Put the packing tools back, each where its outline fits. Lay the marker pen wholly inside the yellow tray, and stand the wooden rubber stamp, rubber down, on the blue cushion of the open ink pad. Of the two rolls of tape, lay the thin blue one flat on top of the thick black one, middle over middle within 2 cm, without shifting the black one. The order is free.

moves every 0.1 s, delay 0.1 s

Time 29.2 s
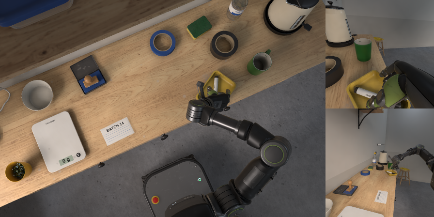C583 R564819306502582558598509484055t516508615i521593612m505566607r488546563l474544558e598755245

Rm501518500
hold
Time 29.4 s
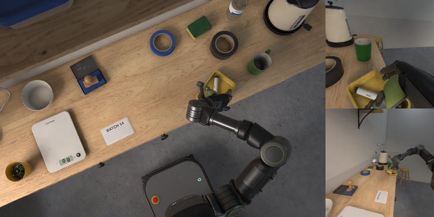C583 R564819306502582558598509484077t516501614i524598610m506590615r488546563l474544558e597755245

R499499501t500503500i501497501m500499499
R493499508502496500500t500509500i500492503m500492500
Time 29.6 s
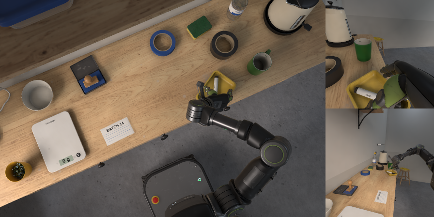C583 R564819306502582558598509484083t516497614i525600610m507601615r488546563l474544558e597755245

R486499517505491499500t500512500i500490503m500489500e493501506
R479499526507487499500i500489503m500488500
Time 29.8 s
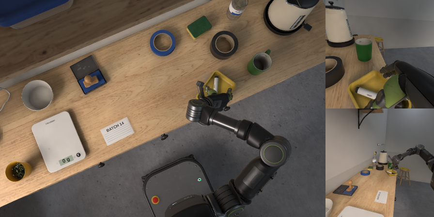C583 R563819307501581558599509486080t516501614i526597611m507598614r488546563l474544558e597755245

R475499531508485499500t500509500i500488502m500489500
R473499534508483500500t500509500i500489502m500489500
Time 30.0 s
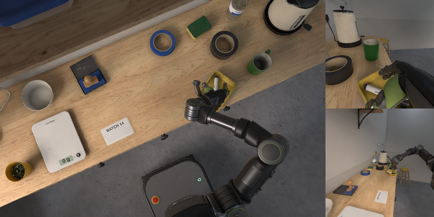C583 R559819312496579562600509495066t516508614i525590613m507591615r488546563l474544558e595755247

R473499534508482500500t500509500i500490501m500490500
R474498534509483499500t500508499i500496500m500495499
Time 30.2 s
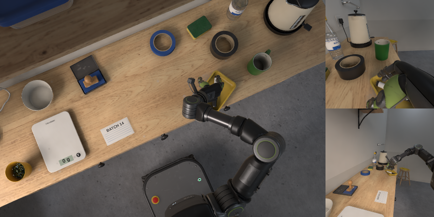C583 R554819319490575565599508507054t516513614i525583614m507584615r488546563l474544558e591755249

R473498534509483499500t500507499i500497500m500497499
R473498534509483500500t500507499i500496500m500495499
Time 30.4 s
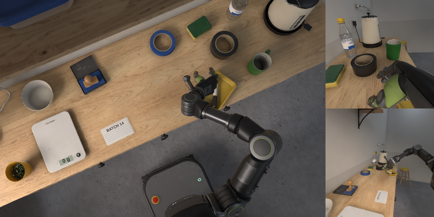C583 R550819325484573567598508516046t516517614i525579614m506579615r488546563l474544558e589755250

R473498534509482500500t500501500i500501500m500499500
R474498534509482499500t500503500i500501500m500499500
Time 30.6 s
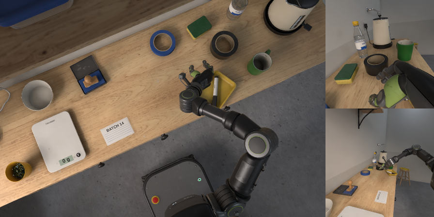C583 R544818332477569569596506527039t516521613i525575614m506578614r488546563l474544558e586756252

R473498535509483499500t500500501i500503500m500501501
R473499534509483500500
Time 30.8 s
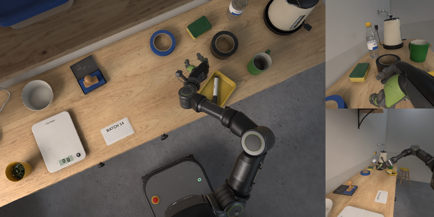C583 R537818341466564569591503542037t516523613i525575614m506576614r488546563l474544558e583757254

R475499532508483500500
R479498527507486500500
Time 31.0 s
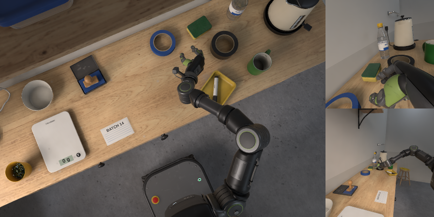C583 R532818348459560569586500552037t516523614i525575614m506577614r488546563l474544558e579759256

R484498520506490499500
R491498511504494500500
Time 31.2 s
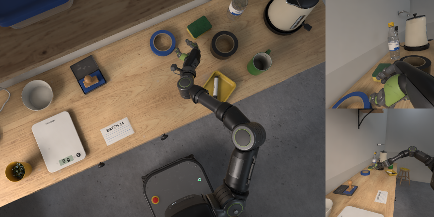C583 R528818353453558567581498559037t516523614i525576614m506577615r488546563l474544558e577761257

hold
hold
